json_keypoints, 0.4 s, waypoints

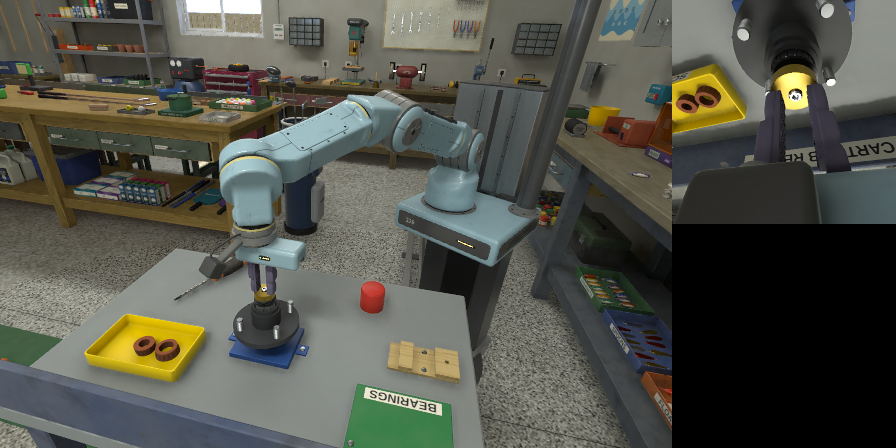R 772 42 137, 1 0 -100, -50 87 0, 17. Camera 1024 470 505, -63 -63 -46, -72 70 3
{"arm": {"points": [770.4, 41.3, 256.8, 780.9, 25.9, 136.8, 762.5, 57.7, 136.8]}}

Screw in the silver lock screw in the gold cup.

{"arm": {"points": [773.6, 46.4, 257.2, 792.6, 42.9, 137.3, 756.6, 50.6, 137.1]}}
